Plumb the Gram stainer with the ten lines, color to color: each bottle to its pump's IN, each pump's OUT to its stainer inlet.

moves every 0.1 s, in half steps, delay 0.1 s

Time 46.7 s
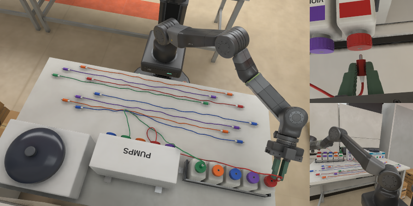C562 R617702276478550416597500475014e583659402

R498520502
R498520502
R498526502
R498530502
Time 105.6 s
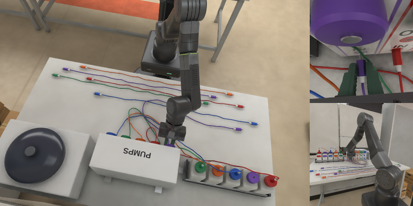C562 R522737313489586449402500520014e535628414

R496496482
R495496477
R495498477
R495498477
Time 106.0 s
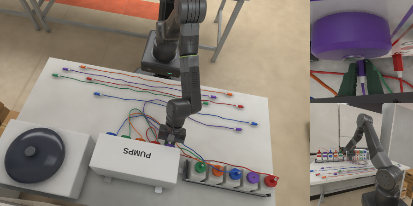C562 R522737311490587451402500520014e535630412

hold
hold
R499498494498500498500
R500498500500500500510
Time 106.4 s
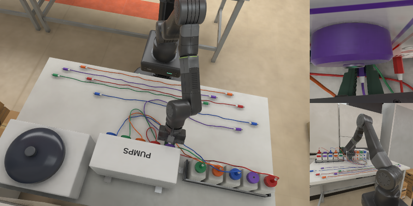C562 R522737311490587451402500520014e535630412

R498498502500500500500
hold
hold
hold
hold
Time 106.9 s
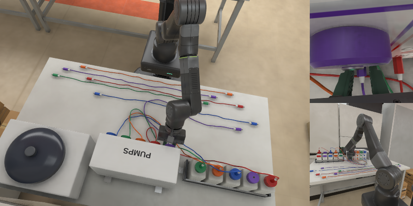C562 R522737311490587452402500520024e535630412

R501490506
R503478512500498500500
R506460525500492500500
R511442539500482500500
R521426549500468500500
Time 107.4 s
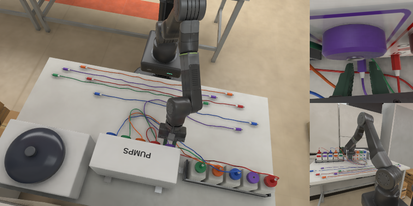C562 R523731314492587451401500516024e534625420

R534422552500456500500
R557436551500448500500
R582458545500444500500
R609480537502444500500
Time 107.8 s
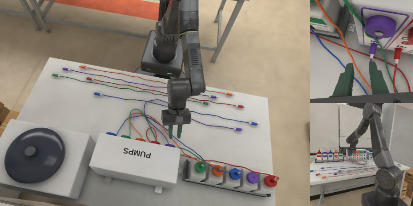C562 R530717324506587450401500487024e533618432

R624496531502442500500
R631504528500442500500
R632508530500442498500
R630512530502442498500
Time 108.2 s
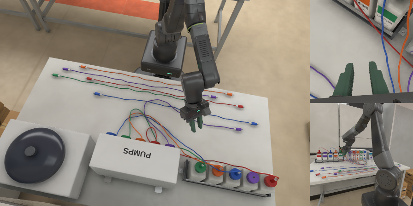C562 R559715331528587459418499442024e539617436

R625518529502442500500
R621530528502442500500
R615540529502444500500
R600546527500450498500
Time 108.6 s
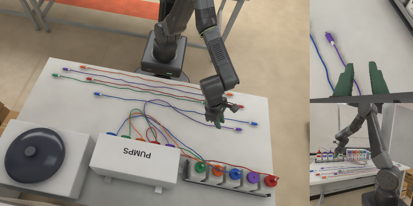C562 R587720338543587476451500413024e547621429

R583544522500458498500
R557532516500470500500
R535520510500480500500
R516508507
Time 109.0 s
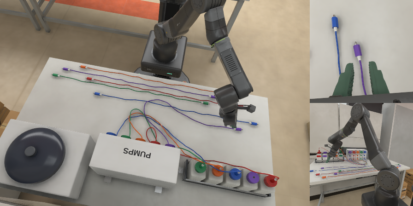C562 R603728341548587488477500403024e554626423

hold
R498498502
hold
hold
hold
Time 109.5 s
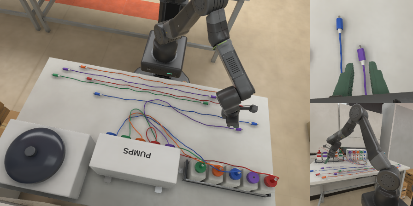C562 R604729342548587490479500402024e554626423

hold
R496498501
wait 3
R504508501500496500500
R513520501500494500500
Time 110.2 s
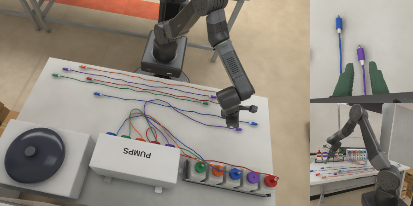C562 R604729342548587490479500402024e554626423

R520534498500490498500
R526542496500488498500
R524542497500490500500
R518534500500494500500
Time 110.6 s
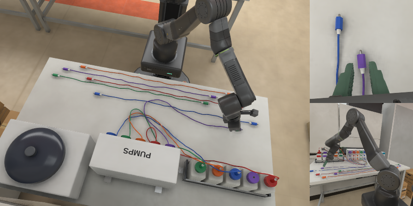C562 R610739341549587494487500401024e559632416

R510520500
R506510501
hold
hold
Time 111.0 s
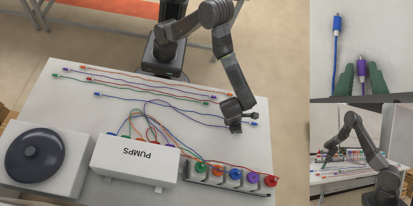C562 R612742340550587495489500401024e560634415

R498498502500500500476
hold
hold
hold
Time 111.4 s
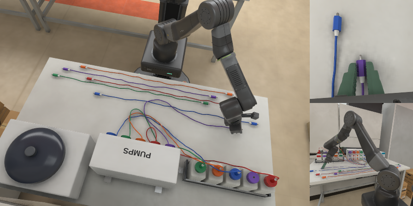C562 R612742340550587495489500401014e560634414

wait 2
R498486502
R498474500
R498456498499496504500
R494442493501488512500
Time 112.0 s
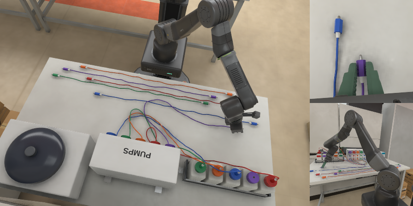C562 R611739340549587495489500401014e560633415

R493436485501478524500
R488438476500468537500
R486442466496460548500
R482444457492456553500
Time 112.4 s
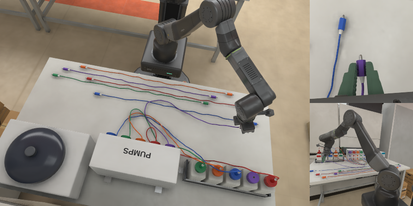C562 R609724335524597503513500401014e564635415

R481444453486454556500
R481442453482452555500
R482442449477452552500
R483444444473452551500
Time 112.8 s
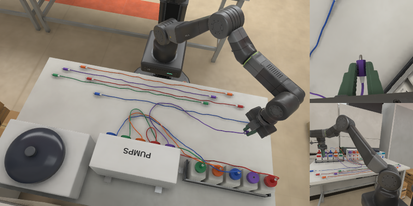C562 R605711323484598492546500411014e575644411

R486450438466452549500
R488454431461450546500
R491458426458450542500
R493462422455450537500
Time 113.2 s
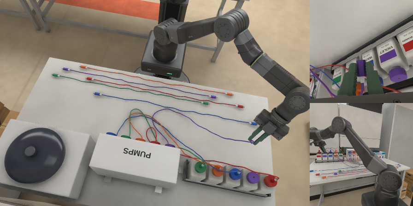C562 R603701308461581457575500434014e579645412

R494468419454452531500
R495474423457456526500
R496486429465466518500
R495500433476476512500
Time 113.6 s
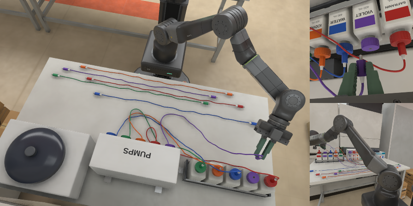C562 R602696293464557426590501457014e577643413

R493514442487486505500
R489518453
R491516469
R494508483
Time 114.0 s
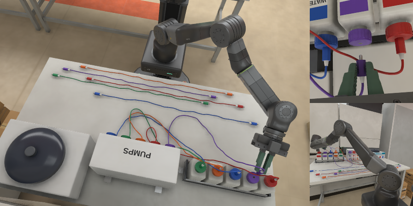C562 R600699280469550419593501464014e575649405

R497502495
hold
hold
hold
